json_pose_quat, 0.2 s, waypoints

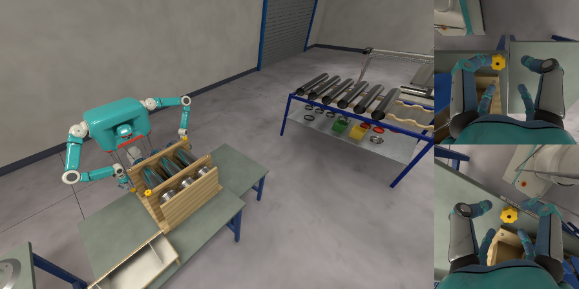R 215 -189 227, 0 0 -100, 26 97 0, 66, tips 0 -40 123, 40 0 123, 0 39 123, -40 0 123. L 220 437 255, 1 0 -100, -70 71 -1, 66, tips 0 40 123, 39 0 123, 0 -40 123, -40 0 124. Base. Camera 1491 -259 1464, -58 51 -64, 69 72 -4
{"right": {"position": [0.215, -0.189, 0.227], "rotation": [0.001, -0.131, -0.991, -0.001], "gripper": 0.066, "thumb": [0.000, -0.040, 0.123], "index": [0.040, 0.000, 0.123], "middle": [0.000, 0.039, 0.123], "ring": [-0.040, 0.000, 0.123]}, "left": {"position": [0.220, 0.437, 0.255], "rotation": [0.002, -0.381, 0.925, -0.003], "gripper": 0.066, "thumb": [0.000, 0.040, 0.123], "index": [0.039, 0.000, 0.123], "middle": [0.000, -0.040, 0.123], "ring": [-0.040, 0.000, 0.124]}, "base": [0.000, 0.000, 0.000]}

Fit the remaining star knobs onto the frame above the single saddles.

{"right": {"position": [0.216, -0.188, 0.217], "rotation": [0.001, -0.132, -0.991, -0.002], "middle": [0.000, 0.040, 0.123]}, "left": {"position": [0.226, 0.432, 0.227], "rotation": [0.001, -0.379, 0.926, -0.002], "gripper": 0.065, "index": [0.040, 0.000, 0.123]}}
